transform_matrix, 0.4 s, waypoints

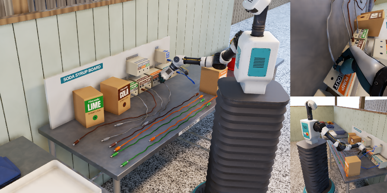R 484 -590 64, 42 -50 -76, 55 80 -22, 0, tips 20 36 125, 17 54 125, 7 44 66, -10 42 59, -21 41 53. Base. Camera 433 1684 1053, 7 -89 -44, -100 -8 1
matrix: -0.719 0.553 0.421 0.484 0.325 0.803 -0.500 -0.590 -0.614 -0.222 -0.757 0.064; gripper: 0.000; thumb: 0.020 0.036 0.125; index: 0.017 0.054 0.125; middle: 0.007 0.044 0.066; ring: -0.010 0.042 0.059; little: -0.021 0.041 0.053
base: 0.000 0.000 0.000

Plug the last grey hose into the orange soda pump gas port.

matrix: -0.707 0.560 0.432 0.482 0.318 0.798 -0.512 -0.590 -0.631 -0.225 -0.742 0.064; thumb: 0.016 0.038 0.124; index: 0.017 0.055 0.125; middle: 0.007 0.043 0.070; ring: -0.010 0.041 0.062; little: -0.022 0.041 0.056
